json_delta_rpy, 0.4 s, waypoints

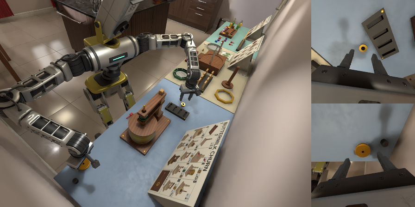R 380 -403 845, -18 -10 -98, 47 -89 0, 80. L 431 304 857, 0 0 -100, -53 -85 0, 52. Base. Camera 749 -394 1581, -42 52 -74, 68 72 12

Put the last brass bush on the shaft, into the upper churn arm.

{"right": {"position": {"x": -0.1, "y": 0.0, "z": -0.2}}, "left": {"position": {"x": 0.5, "y": -0.9, "z": -49.7}, "rotation": {"roll": -0.2, "pitch": 0.0, "yaw": 0.1}}}
